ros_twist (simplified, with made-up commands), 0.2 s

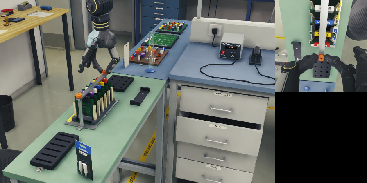R 596 -191 900, 2 -1 -100, -77 64 -2, 14, tips 0 -20 175, 30 98 175, 0 18 178, -30 95 176. Camera 258 -1472 1470, 32 83 -46, 93 -36 0

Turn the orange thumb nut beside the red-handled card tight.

twist: {linear: {x: -0.002, y: 0.000, z: 0.001}, angular: {x: 0.00, y: 0.04, z: -0.82}}
gripper: {position: 0.000}
thumb: {thumb_x: 0.000, thumb_y: 0.000, thumb_z: 0.000}
index: {index_x: 0.000, index_y: 0.000, index_z: 0.000}
middle: {middle_x: 0.000, middle_y: 0.000, middle_z: 0.000}
ring: {ring_x: 0.000, ring_y: 0.000, ring_z: 0.000}
